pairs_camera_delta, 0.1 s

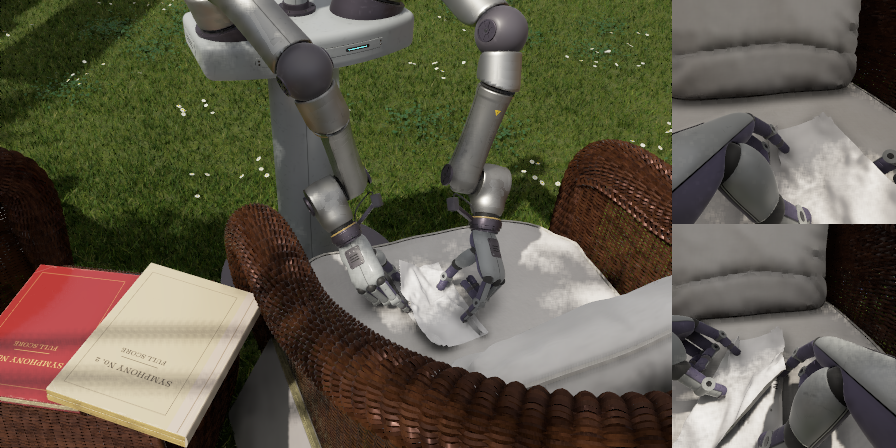R 129 143 1286, 62 57 55, 4 67 -74, 44, tips 17 5 137, 27 95 138, 6 35 97, -11 30 86. L 245 155 1266, -51 77 38, -47 -62 63, 44, tips 18 -5 137, 27 -95 139, 5 -36 98, -11 -31 87. Camera 1307, -1 -78 -62

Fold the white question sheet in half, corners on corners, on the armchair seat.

R: position x=+0 y=+2 z=+3 rotation rx=+0.1 ry=+0.0 rz=+0.3 grip=-3 thumb thumb_x=+0 thumb_y=+3 thumb_z=+0 index index_x=+0 index_y=-1 index_z=+0 middle middle_x=+0 middle_y=+0 middle_z=+0 ring ring_x=+0 ring_y=+0 ring_z=+0 | L: position x=+3 y=+1 z=+2 rotation rx=+0.4 ry=-0.3 rz=-0.3 grip=+1 thumb thumb_x=+0 thumb_y=+0 thumb_z=+0 index index_x=+0 index_y=-1 index_z=+0 middle middle_x=+0 middle_y=+1 middle_z=-2 ring ring_x=+0 ring_y=+1 ring_z=-2
